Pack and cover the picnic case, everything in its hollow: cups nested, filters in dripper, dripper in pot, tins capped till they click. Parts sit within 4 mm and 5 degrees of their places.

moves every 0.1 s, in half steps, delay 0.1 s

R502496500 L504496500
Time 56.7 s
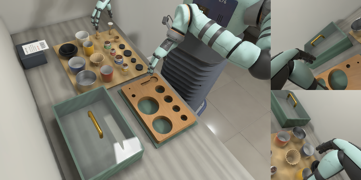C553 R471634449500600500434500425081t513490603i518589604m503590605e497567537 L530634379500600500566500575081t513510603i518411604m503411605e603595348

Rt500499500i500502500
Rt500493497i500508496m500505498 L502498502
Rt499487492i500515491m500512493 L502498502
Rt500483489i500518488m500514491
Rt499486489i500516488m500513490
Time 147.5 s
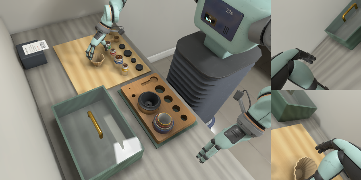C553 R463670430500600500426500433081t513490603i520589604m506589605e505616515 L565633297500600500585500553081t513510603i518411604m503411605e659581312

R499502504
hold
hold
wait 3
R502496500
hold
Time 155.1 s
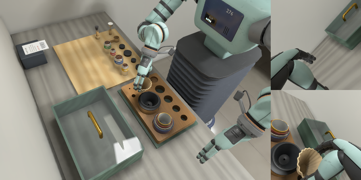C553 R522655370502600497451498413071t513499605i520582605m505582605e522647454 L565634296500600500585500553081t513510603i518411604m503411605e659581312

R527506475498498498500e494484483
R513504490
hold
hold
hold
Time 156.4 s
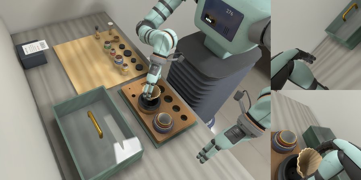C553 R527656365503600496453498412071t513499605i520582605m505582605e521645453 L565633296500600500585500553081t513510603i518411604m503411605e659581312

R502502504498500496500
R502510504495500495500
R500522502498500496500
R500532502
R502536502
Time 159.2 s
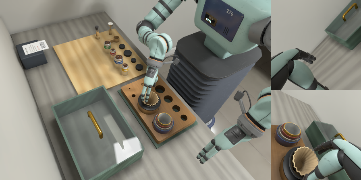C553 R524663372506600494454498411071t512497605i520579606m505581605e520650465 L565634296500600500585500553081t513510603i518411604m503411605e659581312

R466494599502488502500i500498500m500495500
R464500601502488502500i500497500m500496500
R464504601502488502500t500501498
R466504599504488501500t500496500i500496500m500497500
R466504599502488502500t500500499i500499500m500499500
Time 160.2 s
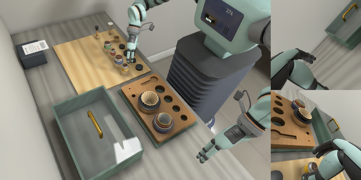C553 R505665426503600497475498403050t513508605i520571605m505571605e523641522 L565633297500600500585500553081t513510603i518411604m503411605e659581312

R466508599502488502500e537468572
R466510597502488502500e538468564
R466510597504488501500e537468556
R466510597504488501500e536472548
R466514597502490502500e535478538
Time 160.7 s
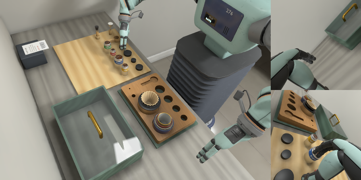C553 R495668453502600499486499401053t513507605i520572605m505572605e534632539 L565633297500600500585500553081t513510603i518411604m503411605e659581312

R466516597502490502500e534484532
R467518597502490502500e529490523
R467522593502492502500
R473526574
R484528550
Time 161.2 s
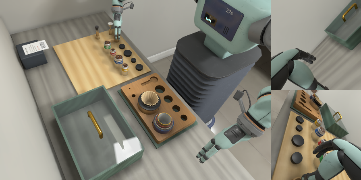C553 R485674479500600499495499400053t513507605i520572605m505572605e542630546 L565633297500600500585500553081t513510603i518411604m503411605e659581312

R493520527
R499508510
hold
hold
hold
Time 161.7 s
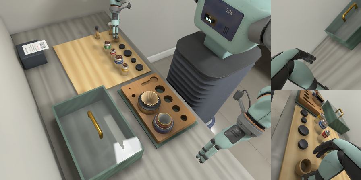C553 R483677484500600500495500400053t513507605i520572605m505572605e543631546 L565633297500600500585500553081t513510603i518411604m503411605e659581312

hold
R502498500
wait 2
R502512498
R502528498t500502500i500497500m500497500
R502530498t500504500i500495500m500495500
R502522500i500495500m500495500
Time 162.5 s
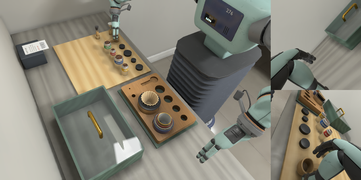C553 R483682483500600500495500400051t513508605i520570605m505571605e544634544 L565633297500600500585500553081t513510603i518411604m503411605e659581312

R502510500t500504500i500495500m500495500
Rt500504500i500495500m500495500
Rt500504500i500495500m500495500
Rt500504500i500495500m500495500
Rt500504500i500495500m500495500
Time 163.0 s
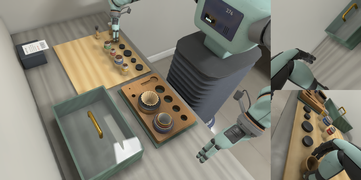C553 R483684483500600500495500400037t513513605i520562605m505563605e544635544 L565633297500600500585500553081t513510603i518411604m503411605e659581312

Rt500505500i500495500m500494500
Rt500503499i500498499m500498499
Rt501512498i499496499m500496498
Rt501520496i499493498m500493497
Rt502522495i499491498m500491497
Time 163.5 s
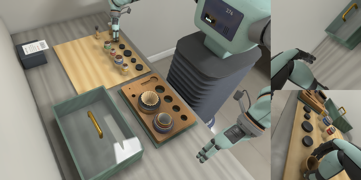C553 R483684483500600500495500400032t513515605i520560605m505560605e544635544 L565633297500600500585500553081t513510603i518411604m503411605e659581312

Ri499489498m500489497
hold
R500494502
R500474502i498489497m499489496
R502450500
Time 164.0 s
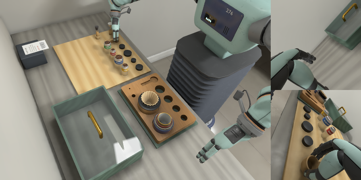C553 R483683483500600500495500400031t513516605i521559606m506560606e543633544 L565633297500600500585500553081t513510603i518411604m503411605e659581312

R509432491
R516426482e490464513
R526432465e489472507
R538442445498500502500
R548458430
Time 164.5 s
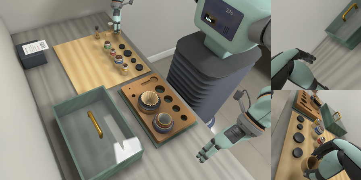C553 R487666477499600500495500400031t513516605i520559605m505559605e541624548 L565633297500600500585500553081t513510603i518411604m503411605e659581312

R557474419496498502500
R560484414495498505500e480516482
R562494414t501521494e475526473
R562502412496500502500e467534464
R562504412497500504500e466544452
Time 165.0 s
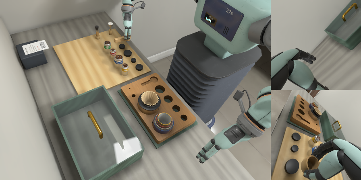C553 R503661454496600499495499400031t513516605i520559605m505559605e534628542 L565633297500600500585500553081t513510603i518411604m503411605e659581312

R562508412495500505500e469554441
R560510412495500505500e473562431
R560514412e478568418
R562514412497498504500e485568409
R562516412495498505500e495568406
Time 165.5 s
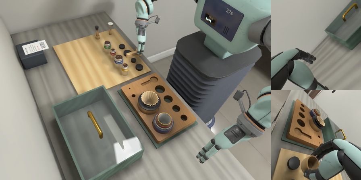C553 R519665429492600496495496400031t513516604i520559605m505559605e527644521 L565633297500600500585500553081t513510603i518411604m503411605e659581312

R560518414e506566403
R559522418497500504500
R553526425
R540528445
R524526469
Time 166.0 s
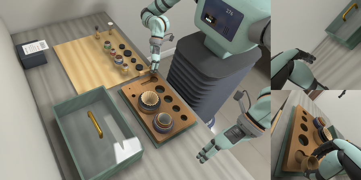C553 R534672406489599494495493400031t513516604i520559605m505559605e531659498 L565633296500600500585500553081t513510603i518411604m503411605e659581312

R513514488
hold
R500498502
hold
hold
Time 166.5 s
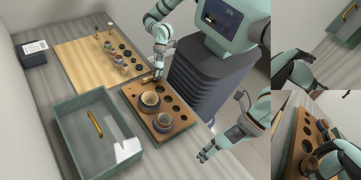C553 R537675403489599494495493400031t513516604i520559605m505559605e532660497 L565633296500600500585500553081t513510603i518411604m503411605e659581312

hold
hold
R499498504
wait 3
R500500502
R500504502498500498500
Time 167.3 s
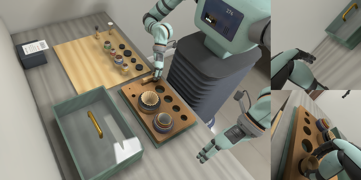C553 R536675403489599494495493400031t513516604i520559605m505559605e533660497 L565633296500600500585500553081t513510603i518411604m503411605e659581312

R502508502
R502510502
R502510504
R502510504
R500506502503500496500
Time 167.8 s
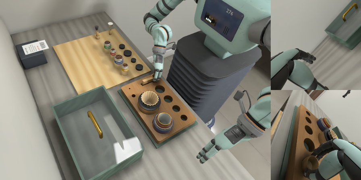C553 R537679404490599493495492400031t513516604i520559605m505559605e534661499 L565633296500600500585500553081t513510603i518411604m503411605e659581312

R500500500505500491500
R498498500505500489500
R498498500507500489500
hold
hold
